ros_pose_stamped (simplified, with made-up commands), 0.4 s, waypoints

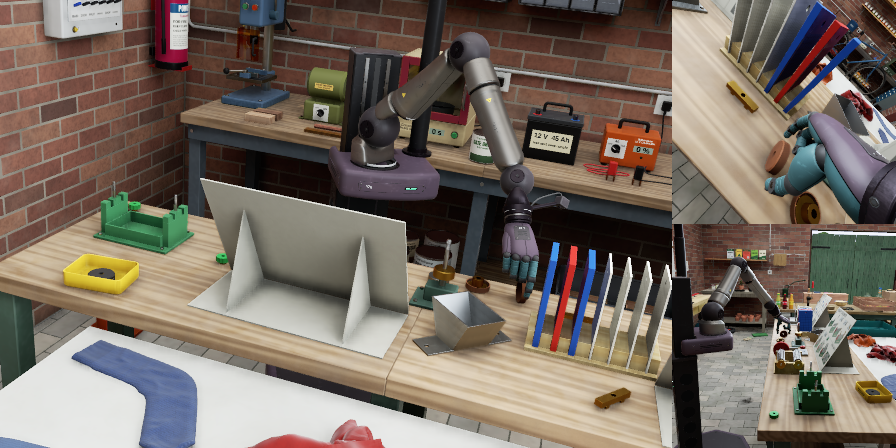R 610 243 44, 1 6 -100, 98 -18 0, 48, tips 15 4 125, 15 89 125, 6 44 74, -10 40 66, -21 39 59. Base. Camera 1991 -454 733, -91 17 -37, 15 98 9
pose: {position: {x: 0.6101, y: 0.2433, z: 0.0441}, orientation: {x: -0.768, y: -0.640, z: -0.026, w: 0.020}}
gripper: {position: 0.0476}
thumb: {thumb_x: 0.0150, thumb_y: 0.0040, thumb_z: 0.1247}
index: {index_x: 0.0153, index_y: 0.0895, index_z: 0.1255}
middle: {middle_x: 0.0062, middle_y: 0.0437, middle_z: 0.0739}
ring: {ring_x: -0.0098, ring_y: 0.0403, ring_z: 0.0658}
little: {little_x: -0.0212, little_y: 0.0394, little_z: 0.0595}
base: {forward: 0.0000, left: 0.0000, turn_left: 0.000}

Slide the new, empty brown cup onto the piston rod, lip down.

pose: {position: {x: 0.6102, y: 0.2461, z: 0.0429}, orientation: {x: -0.750, y: -0.625, z: 0.164, w: -0.138}}
gripper: {position: 0.0478}
thumb: {thumb_x: 0.0149, thumb_y: 0.0041, thumb_z: 0.1247}
index: {index_x: 0.0153, index_y: 0.0894, index_z: 0.1255}
middle: {middle_x: 0.0062, middle_y: 0.0433, middle_z: 0.0737}
ring: {ring_x: -0.0099, ring_y: 0.0402, ring_z: 0.0657}
little: {little_x: -0.0209, little_y: 0.0395, little_z: 0.0595}
base: {forward: 0.0002, left: 0.0000, turn_left: 0.001}
